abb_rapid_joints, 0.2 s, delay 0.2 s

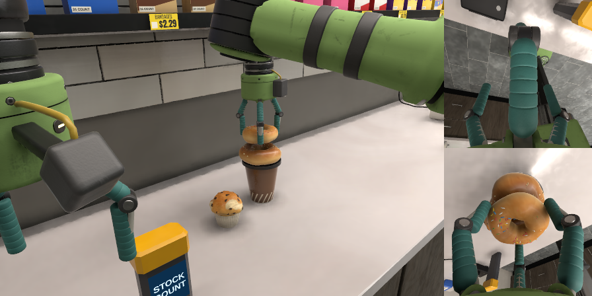R joints 105 17 93 81 -106 -85 140, 336 -607 173, 0 1 -100, -84 -55 0, 82. L joints 107 1 -90 72 -74 96 -109, 473 -61 242, 0 0 -100, 0 -100 0, 102. Torso joints 757. Camera 311 92 406, 16 -92 -35, -99 -15 -6
T_ROB_R: MoveAbsJ [105.4,16.9,93.0,80.8,-105.8,-85.4,140.2], vmax, fine, tool0;
T_ROB_R: g_MoveTo 82.0;
T_ROB_L: MoveAbsJ [107.3,1.4,-89.8,71.8,-73.8,95.9,-108.6], vmax, fine, tool0;
T_ROB_L: g_MoveTo 102.0;
Set_torso [757.0];

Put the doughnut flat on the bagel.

T_ROB_R: MoveAbsJ [104.4,16.7,93.8,81.8,-104.7,-84.1,139.5], vmax, fine, tool0;
T_ROB_R: g_MoveTo 78.0;
